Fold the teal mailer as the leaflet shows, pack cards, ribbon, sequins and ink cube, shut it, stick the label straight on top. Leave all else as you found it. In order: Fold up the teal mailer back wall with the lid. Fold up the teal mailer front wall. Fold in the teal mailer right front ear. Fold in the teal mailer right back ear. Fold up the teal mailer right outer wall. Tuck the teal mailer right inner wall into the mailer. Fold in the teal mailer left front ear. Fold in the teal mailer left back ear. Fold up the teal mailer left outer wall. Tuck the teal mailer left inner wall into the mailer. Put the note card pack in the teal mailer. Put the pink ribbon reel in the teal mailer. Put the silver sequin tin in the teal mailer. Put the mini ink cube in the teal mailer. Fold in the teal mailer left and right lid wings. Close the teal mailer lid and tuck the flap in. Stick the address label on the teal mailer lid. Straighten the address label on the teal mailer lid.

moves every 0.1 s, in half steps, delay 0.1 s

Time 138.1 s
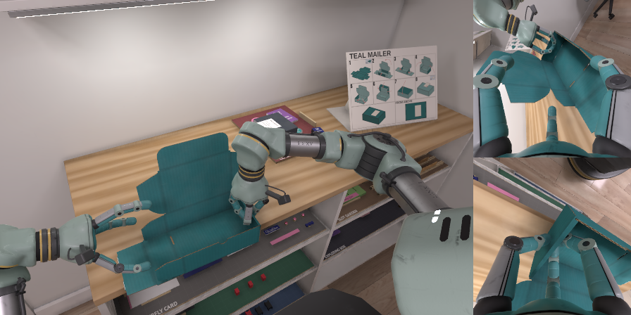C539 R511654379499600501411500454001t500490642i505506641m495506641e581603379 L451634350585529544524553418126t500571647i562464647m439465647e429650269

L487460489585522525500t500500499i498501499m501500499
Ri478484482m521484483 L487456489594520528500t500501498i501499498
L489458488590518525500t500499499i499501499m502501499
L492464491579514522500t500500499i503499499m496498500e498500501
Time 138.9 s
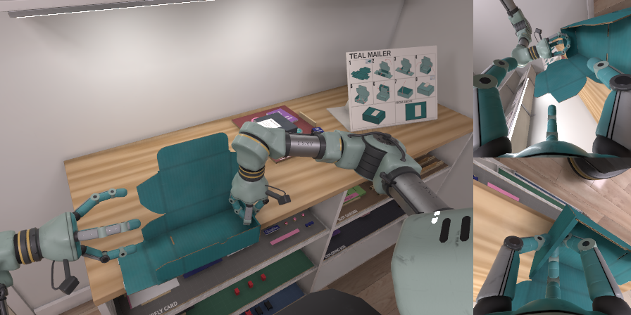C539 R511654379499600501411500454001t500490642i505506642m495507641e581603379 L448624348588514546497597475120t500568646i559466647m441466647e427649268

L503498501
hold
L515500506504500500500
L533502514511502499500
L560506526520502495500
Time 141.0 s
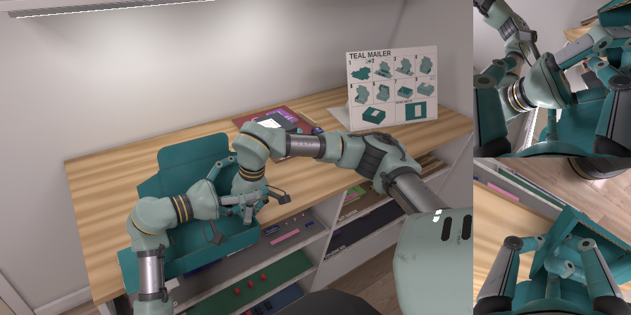C539 R511654379499600501411500454001t500490642i505507642m495507641e581603379 L511626379589500546500600500122t500569647i560466646m441466646e469662293

hold
hold
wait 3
L497498499
hold
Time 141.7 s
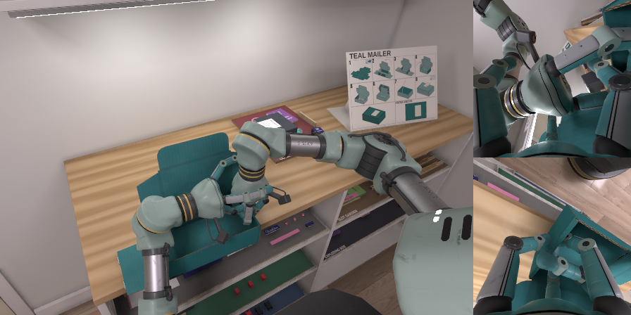C539 R511654379499600501411500454001t500490642i505507642m495507641e581603379 L512626380589500546500600500122t500569647i560466646m441466646e470662293

hold
hold
L499500498
Rt500514493i484487488m516487489 L499510498
Rt500510496i488489492m511490493 L499518498
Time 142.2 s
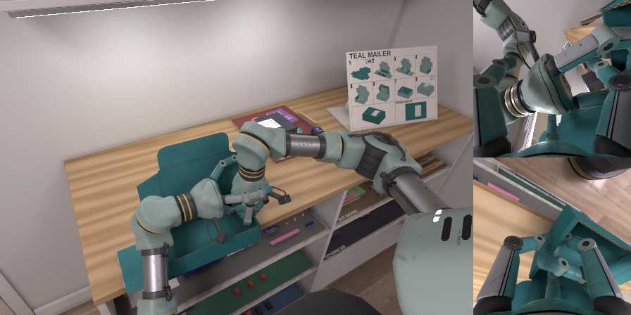C539 R511654379499600501411500454001t500490642i505507642m495507641e581603379 L512626380589500546500600500122t500569647i560466646m441466646e470662293

Rt500508497i491491494m508491495 L500524500
Rt500506498i493492495m506493496 L500522500
Rt500505498i495494497m505494497 L502518499e510506497
Rt500505498i496495497m504495498 L502518499
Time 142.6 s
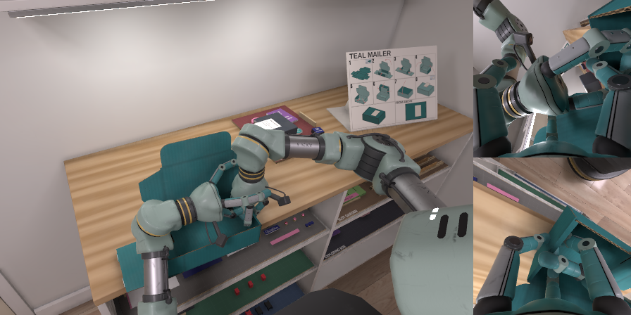C539 R511656379500600500411500454002t500489644i505506642m494506642e581604379 L512629380589500546500600500120t500567647i560466646m441466646e470663292

Rt500504498i497495498m503496498 L502520499t500505499
Rm503496498 L504520500t500507498
Rt500504499i498496499m502496499 L504518500t500511498
Rt500503499 Lt500514498
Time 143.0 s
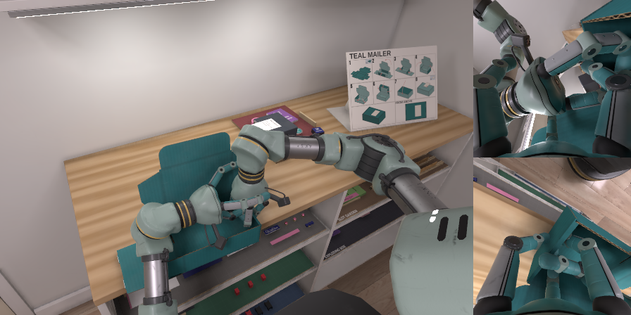C539 R511656379500600501411500454004t500488644i506506643m494506642e581605379 L511631379589500546500600500115t500559647i560466646m441466646e471663291

Lt500517497
Rt500504498 Lt500519497
Lt500522496
Lt500524496
Rt500510495i490491493m510492493 Lt500525495
Rt500519489i480486484m520486484 Lt500526494
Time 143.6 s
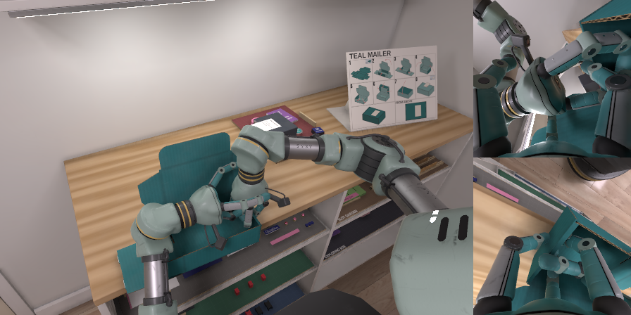C539 R511656379500600501411500454004t500488644i506506643m493506643e581605379 L511631379589500546500600501116t500560648i560466646m441466646e471664291

Rt500522486i477484479m523484480 Lt500527493
Rm523484480 Lt500529492
Ri477484479 Lt500530492
Lt500531491
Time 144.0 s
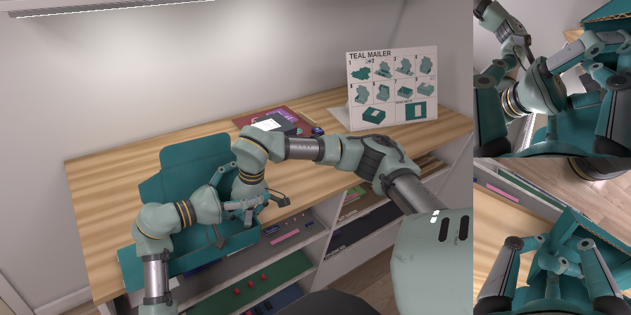C539 R511657379500600501411500454002t500489644i505506643m494506642e581605379 L512631379589500546500600501117t500562648i560466646m441466646e471663291

L504508503t500531491
L504494503
L496480497t500530490
L481476490t500528490
